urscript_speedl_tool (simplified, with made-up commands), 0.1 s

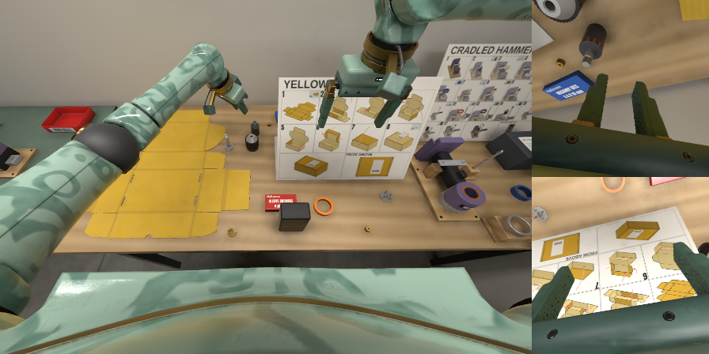R 178 285 307, 0 100 0, -100 0 -1, 110. L -87 444 539, 27 90 33, -77 1 63, 28. Base. Camera 555, 0 86 51, 100 0 0

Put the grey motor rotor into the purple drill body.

right: speedl(in_tool([0.000, 0.000, 0.000, 0.00, 0.00, 0.00]), a=5)
right: rq_move(0)
left: speedl(in_tool([-0.047, -0.118, 0.015, -0.17, 0.00, -0.36]), a=5)
left: rq_move(189)
set_base([0.000, 0.000, 0.00])
